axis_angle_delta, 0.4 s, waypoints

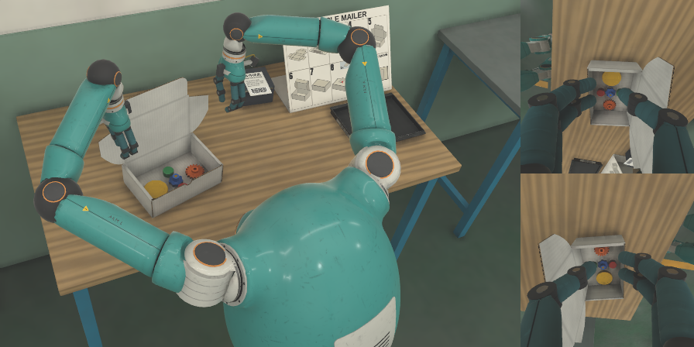R 520 -160 1066, -2 9 -100, -100 0 2, 26, tips 0 -22 145, 12 21 147, -12 21 147. L 524 161 1064, -1 -9 -100, 100 0 -1, 26, tips 0 22 145, 12 -21 147, -12 -21 146. Base. Camera -416 582 2123, 48 -46 -75, -61 -78 10

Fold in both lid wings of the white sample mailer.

right position: 10.6 0.1 -2.1; rotation: 0.37 0.40 0.84 0.6; gripper: 2.6; thumb: 0.0 0.0 0.0; index: 0.0 -0.1 0.0; middle: 0.0 0.0 0.0
left position: 10.3 0.2 -2.3; rotation: 0.43 0.67 0.60 0.8; gripper: 2.6; thumb: 0.0 0.0 0.0; index: 0.0 0.0 -0.1; middle: 0.0 0.0 0.0
base: 0.0 0.0 0.0
